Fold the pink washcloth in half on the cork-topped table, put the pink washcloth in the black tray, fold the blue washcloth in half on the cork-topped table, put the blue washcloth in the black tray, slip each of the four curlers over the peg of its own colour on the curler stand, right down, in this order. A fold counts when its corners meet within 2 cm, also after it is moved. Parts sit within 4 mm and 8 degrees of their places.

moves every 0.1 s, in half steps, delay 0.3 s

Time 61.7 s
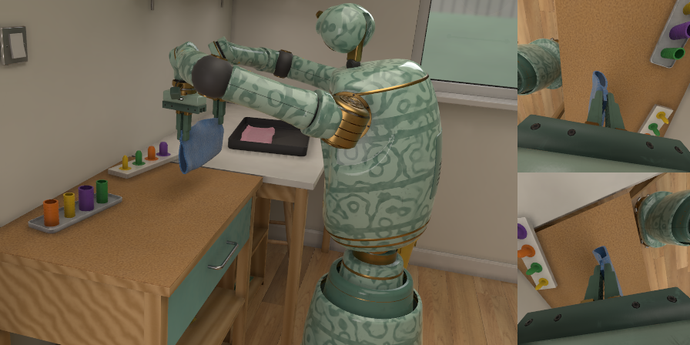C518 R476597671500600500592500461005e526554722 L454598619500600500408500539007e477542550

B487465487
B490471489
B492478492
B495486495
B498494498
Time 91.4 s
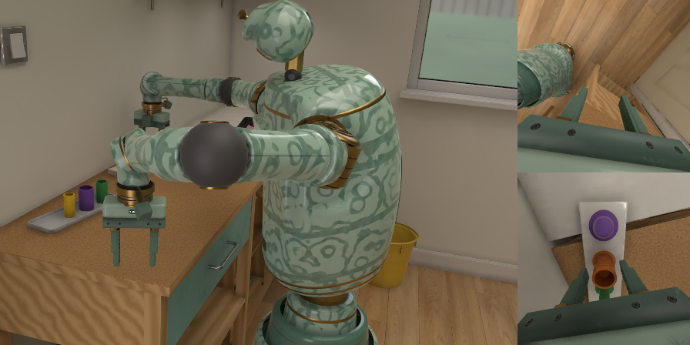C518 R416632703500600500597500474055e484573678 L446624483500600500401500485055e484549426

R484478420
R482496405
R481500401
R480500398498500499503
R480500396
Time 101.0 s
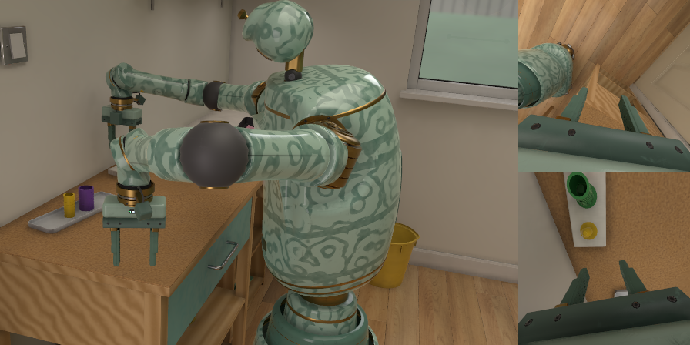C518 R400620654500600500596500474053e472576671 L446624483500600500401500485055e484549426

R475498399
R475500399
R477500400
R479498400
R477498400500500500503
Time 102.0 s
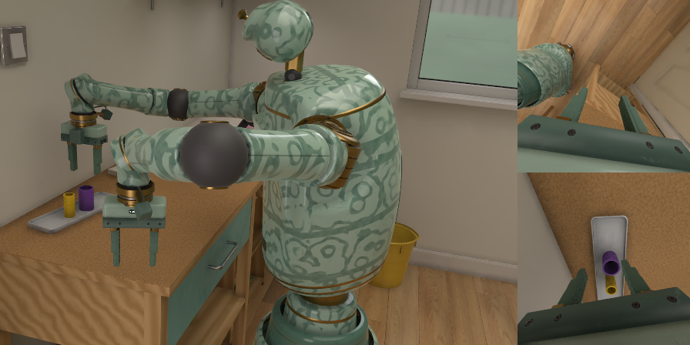C518 R388620599500600501596500473059e446579644 L446624483500600500401500485055e484549426

R492514458
R497510480e497514482
hold
hold
R500498500
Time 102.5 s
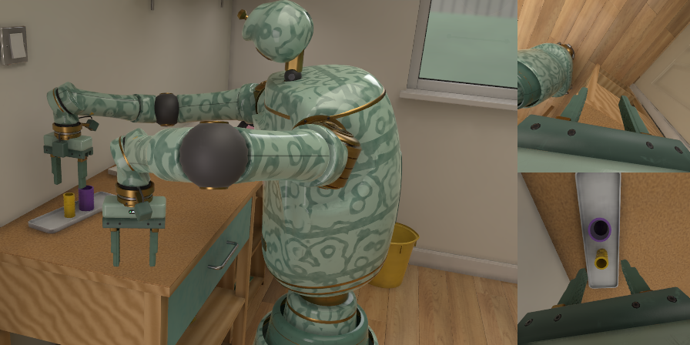C518 R385623581500600501596500474059e439580628 L446624483500600500401500485055e484549426

hold
R500500500500500500490
R498514506
R498530508500500500491
R498538506
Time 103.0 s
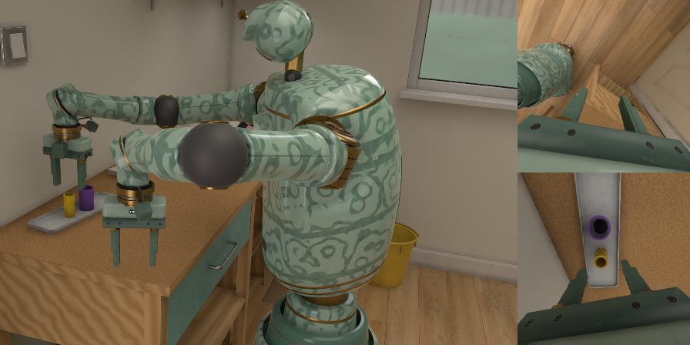C518 R385624581500600500596500473059e439581627 L446624483500600500401500485055e484549426

R499540502
R499538502
R500530500
R502516501
R502504501
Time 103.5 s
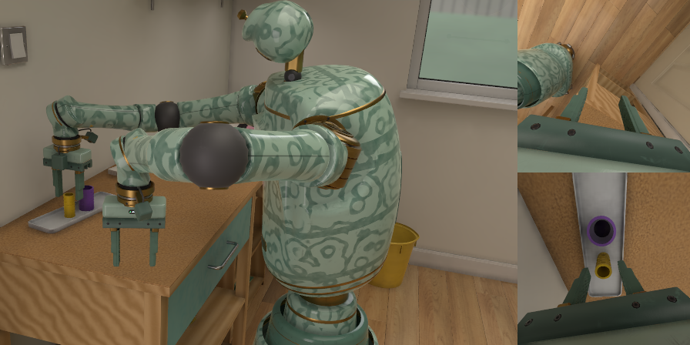C518 R384633582500600500596500473048e440585626 L446624483500600500401500485055e484549426

hold
R500498500499500502474
hold
hold
hold
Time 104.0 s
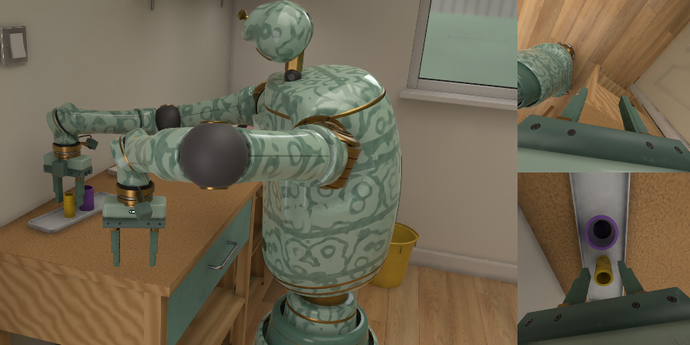C518 R384636582500600500596500473048e441588626 L446624483500600500401500485055e484549426

hold
R502498501500500500495
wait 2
R500474500
R500448500
R502422501
R505412506
R507422531
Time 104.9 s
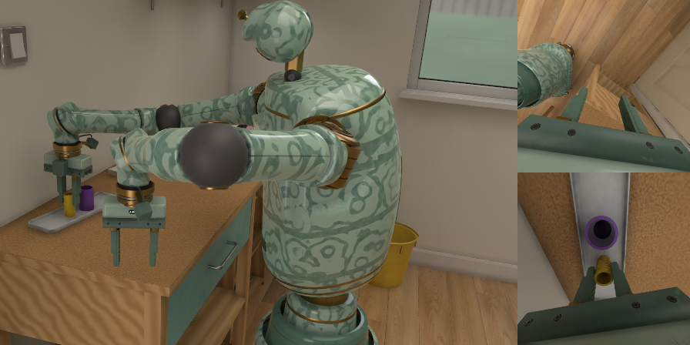C518 R384634582500600500596500473027e441587627 L446624483500600500401500485055e484549426

R514444560
R519470585
R523490600
R523498607
R523500605
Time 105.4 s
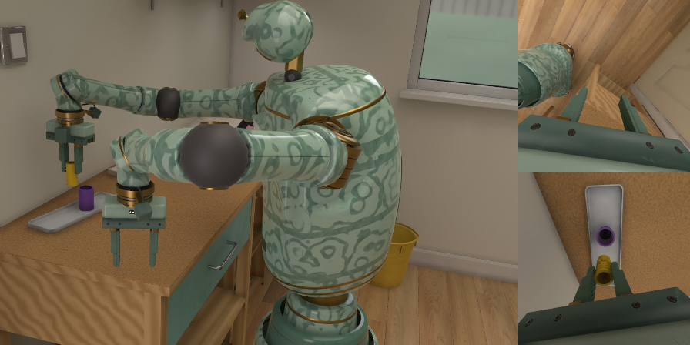C518 R385614589499600500596501473027e441576633 L446624483500600500401500485055e484549426

R521500604501500498500
R521500604e545504553
R521498606e546504549
R523498607
R523500607
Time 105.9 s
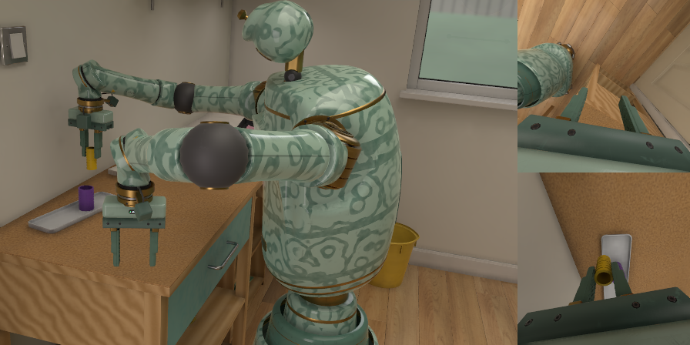C518 R390613617500600500596500474027e451575653 L446624483500600500401500485055e484549426

R521500604
R521498604
R523498605
R521504598
R518510587
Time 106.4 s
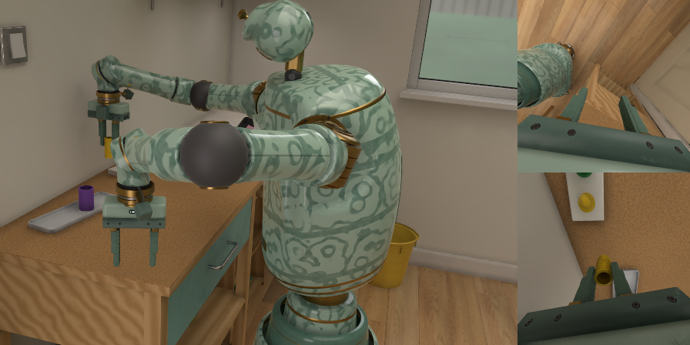C518 R395613646500600500596500474027e463575665 L446624483500600500401500485055e484549426

R512516564
R508518542
R506512523
hold
hold
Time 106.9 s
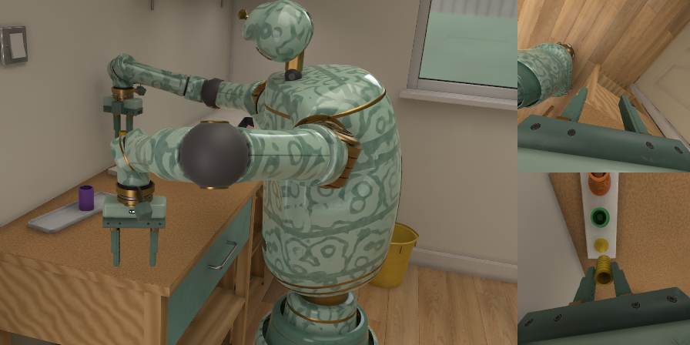C518 R400616670500600500596500474027e471574671 L446624483500600500401500485055e484549426

hold
R498514499
R498528499
R500536500
R502536501
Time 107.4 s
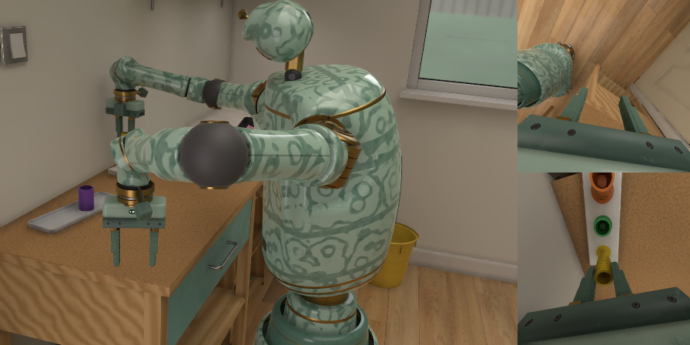C518 R400618673500600500596500474027e472575671 L446624483500600500401500485055e484549426

R502540501
R500540500
R500534500
R500524500
R502510501
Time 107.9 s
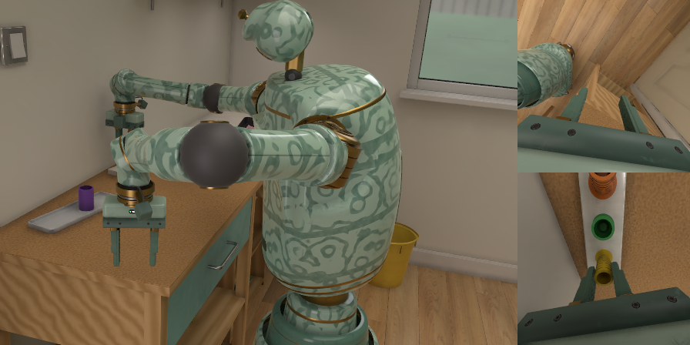C518 R400628673500600500596500473027e472578671 L446624483500600500401500485055e484549426

hold
hold
R500504500500500500519
hold
hold
R502498499
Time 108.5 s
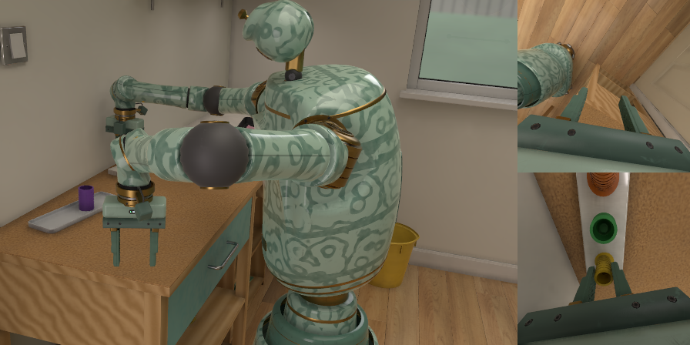C518 R400632673500600500596500473027e472580671 L446624483500600500401500485055e484549426

R502492499
R502474501
R501454496
R499442477
R495444453500500500504
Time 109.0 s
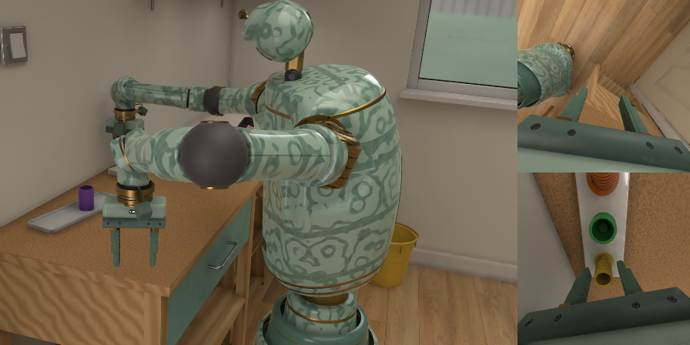C518 R400632673500600500596500473046e473580671 L446624483500600500401500485055e484549426

R491466424
R489488403498500499504
R487498394
R487500394
R487500394
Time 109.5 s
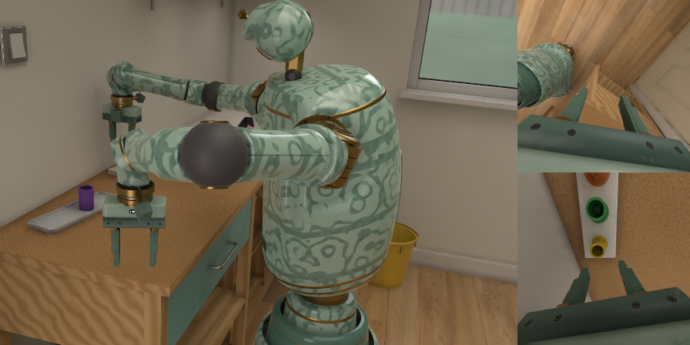C518 R399620663500600500596501474050e471576670 L446624483500600500401500485055e484549426

R487500394500500500505
R487498394
R488500392
R487500394
R487500396500500500503
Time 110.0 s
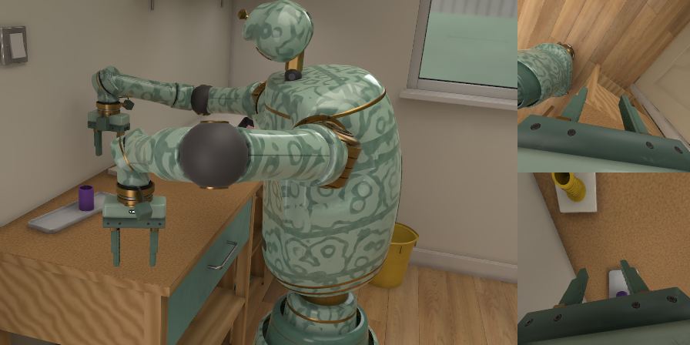C518 R396620635500600500596500473057e461579663 L446624483500600500401500485055e484549426

R488504400
R489508409
R493514431
R495514455
R499510477
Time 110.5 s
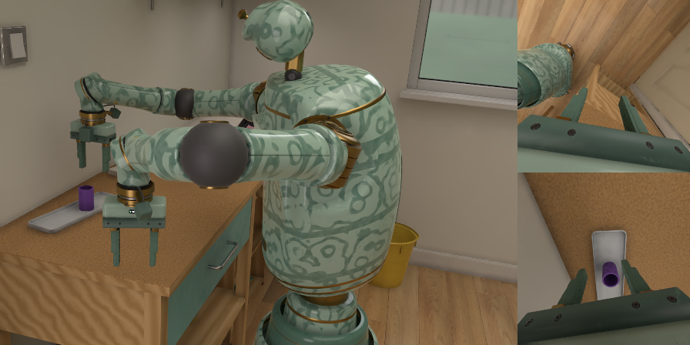C518 R393620608500600501596500473060e449580649 L446624483500600500401500485055e484549426

hold
hold
hold
hold
hold
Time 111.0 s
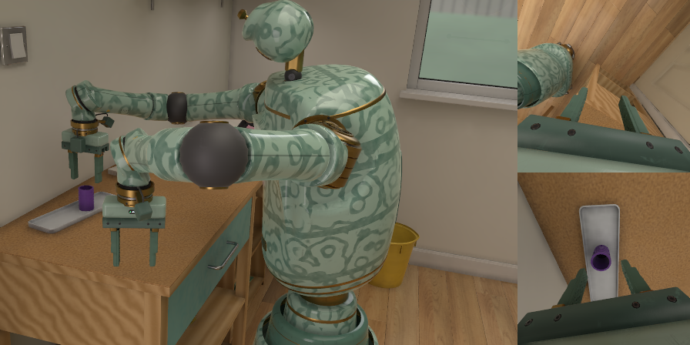C518 R392624595500600500596500473060e445581641 L446624483500600500401500485055e484549426

R501500502
hold
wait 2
R499514504
R496530507
R496540505e506530495
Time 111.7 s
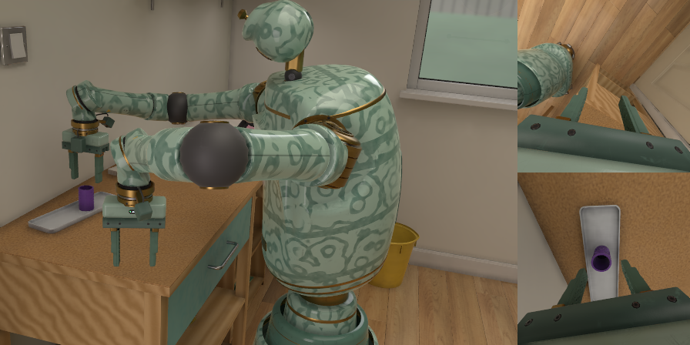C518 R392624595500600500596500473060e446581642 L446624483500600500401500485055e484549426

R499542504e507532496
R501538502
R502530501
R500516500
hold
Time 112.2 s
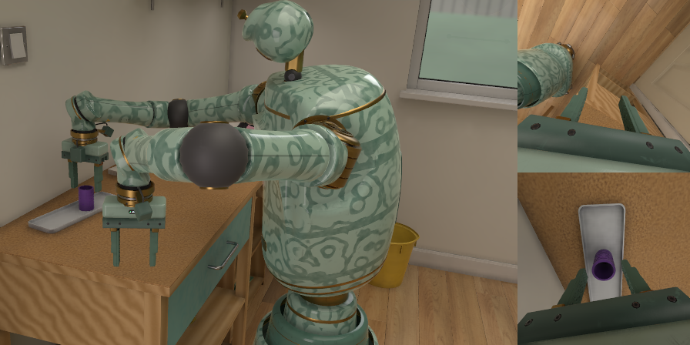C518 R391632596500600500596500473060e447587641 L446624483500600500401500485055e484549426

hold
R502498499500498500475
hold
hold
hold
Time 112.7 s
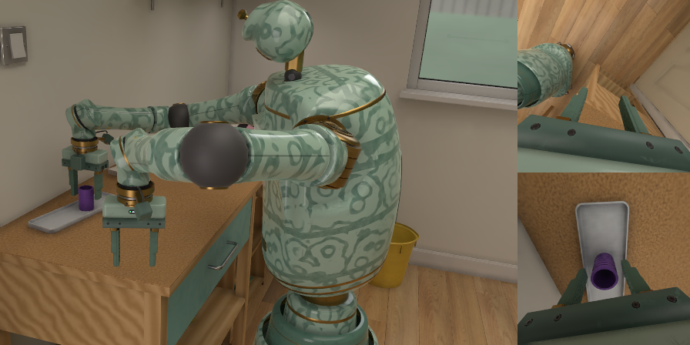C518 R391636596500600500596500473060e447589641 L446624483500600500401500485055e484549426

hold
R500498500500500500495
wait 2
R502474501
R502448501
R502424501
R503412505
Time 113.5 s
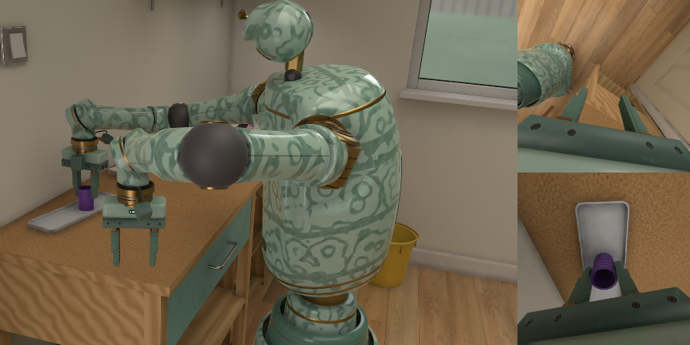C518 R391636596500600500597500474039e447589641 L446624483500600500401500485055e484549426

R510420530
R518440559
R525470585
R529490598
R532500603
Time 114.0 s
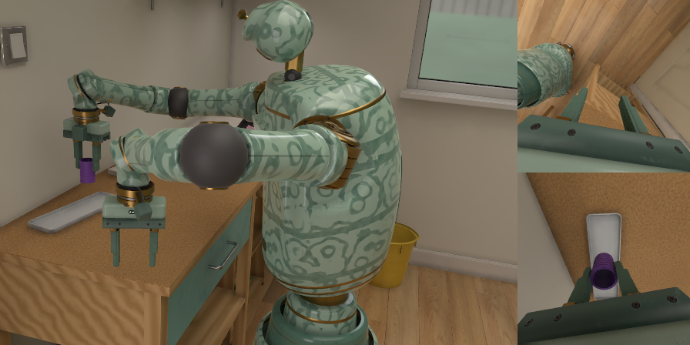C518 R392616600499600500597501474039e446578644 L446624483500600500401500485055e484549426

R532500603
R533500601
R530498603
R530498603500502500500
R530500603
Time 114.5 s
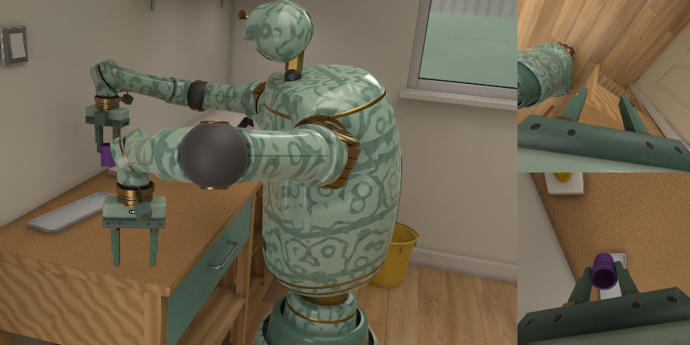C518 R398613625500600500597500474039e459575661 L446624483500600500401500485055e484549426

R532500603
R532498603
R530498603
R530498603
R530500603
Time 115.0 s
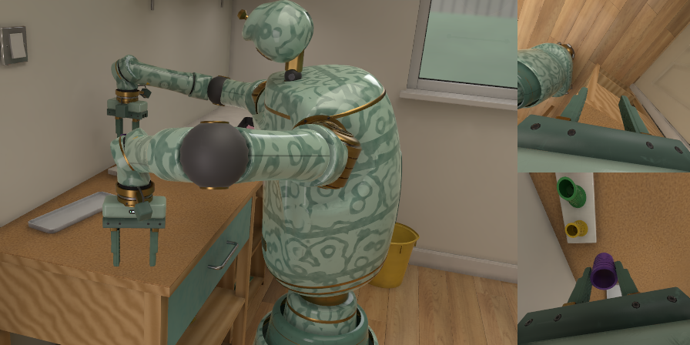C518 R407613656500600500596500474039e475572674 L446624483500600500401500485055e484549426

R530498603
R530498603
R532498603
R530498603
R530500603
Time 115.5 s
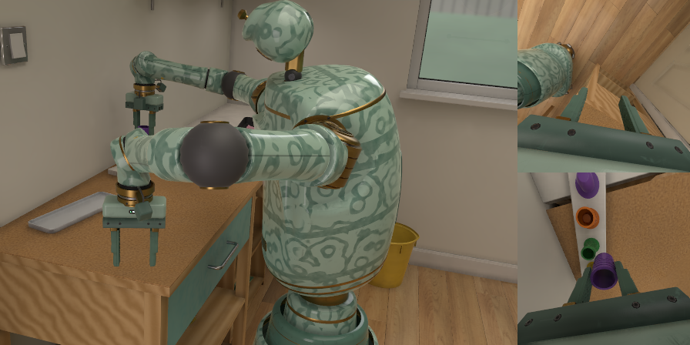C518 R414613684500600499596500474039e485568679 L446624483500600500401500485055e484549426

R528504596
R523508584
R519516564
R513520541
R505514518
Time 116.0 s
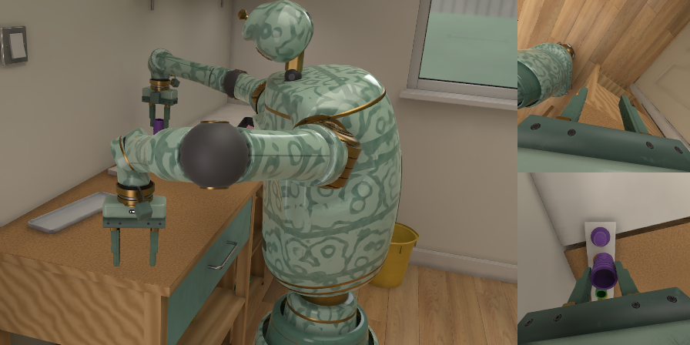C518 R422614712500600499596500473039e487567679 L446624483500600500401500485055e484549426

R501504504
hold
hold
hold
hold
R501498498
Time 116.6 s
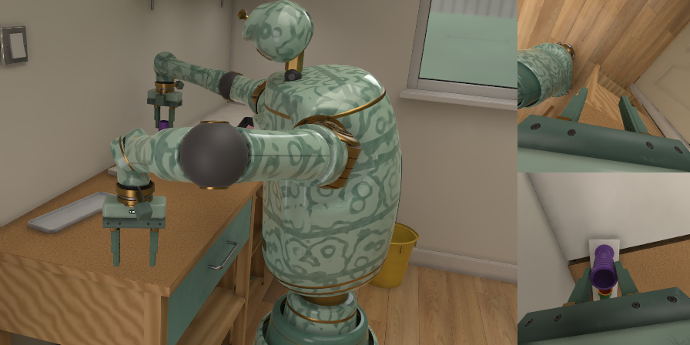C518 R424617719500600500596500473039e483569678 L446624483500600500401500485055e484549426

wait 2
R501514498
R501528496
R501536498
R500536500
R500540500
R502540501
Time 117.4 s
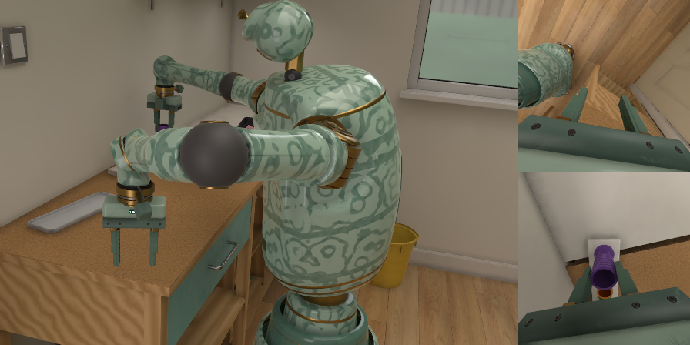C518 R424621719500600500596500473039e484570678 L446624483500600500401500485055e484549426

R502532501
R502522501
R502512501
hold
R500502500
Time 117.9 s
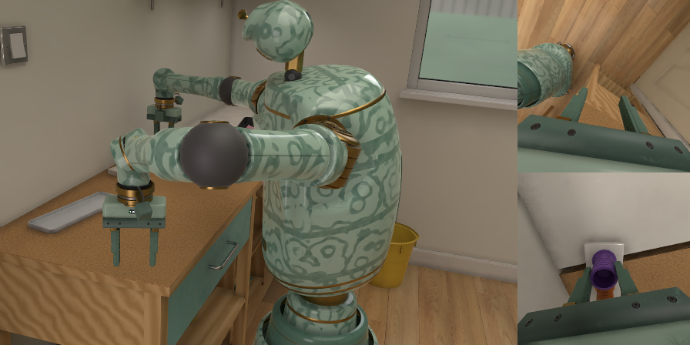C518 R424632719500600500596500474039e484572678 L446624483500600500401500485055e484549426

hold
R500502500500500500519
hold
hold
hold
R502494499
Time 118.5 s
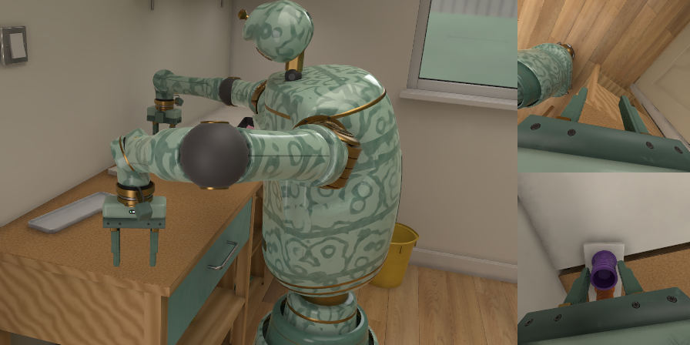C518 R424632719500600500596500473058e483573678 L446624483500600500401500485055e484549426

R502480501
R502460501
R506440500
R516432501
R544444505
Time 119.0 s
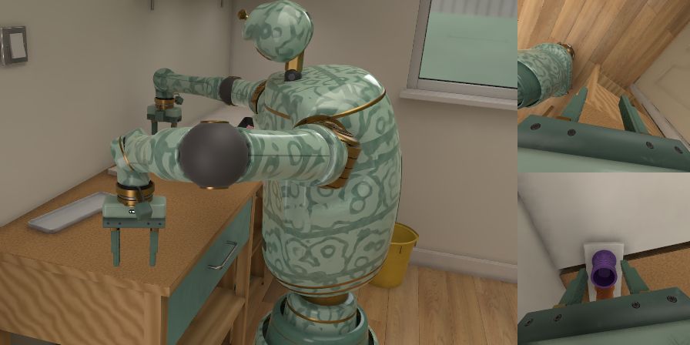C518 R424630719500600500596500473058e484572678 L446624483500600500401500485055e484549426

R571460508
R583472510
R577478508
R558484507
R540488506
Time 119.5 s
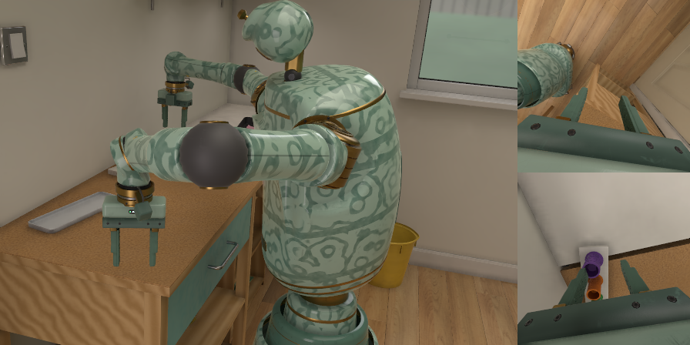C518 R433617720500600501596500473058e495563682 L446624484500600500401500485055e484549426

R522494502
hold
hold
hold
hold
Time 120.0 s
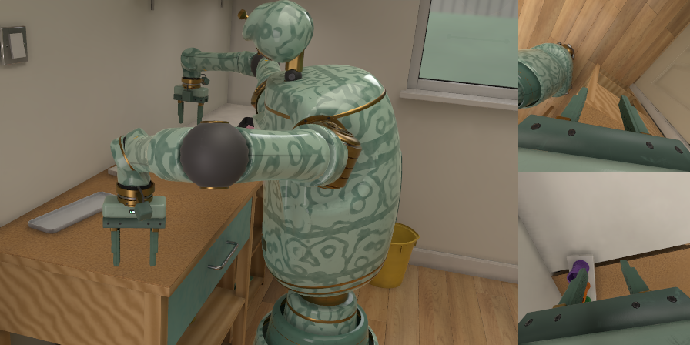C518 R446613722500600500596500473058e507552683 L446624483500600500401500485055e484549426

hold
hold
hold
hold
hold
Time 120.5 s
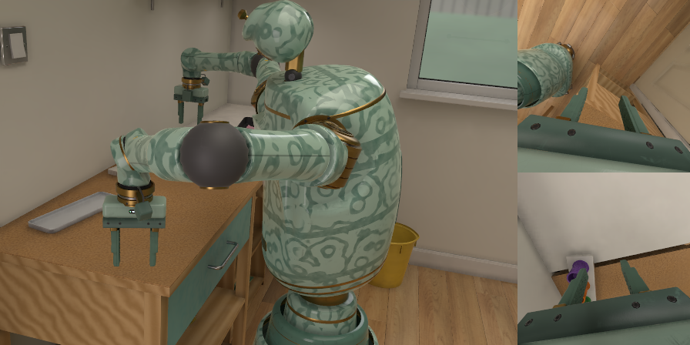C518 R446613722500600500596500473058e507552683 L446624483500600500401500485055e484549426

hold
hold
hold
hold
hold
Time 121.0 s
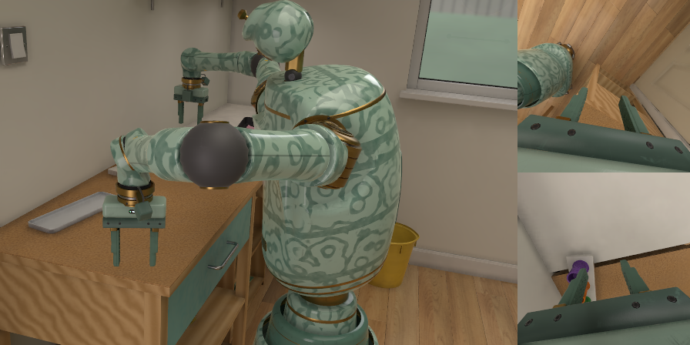C518 R446613722500600500596500473058e507552683 L446624483500600500401500485055e484549426

done
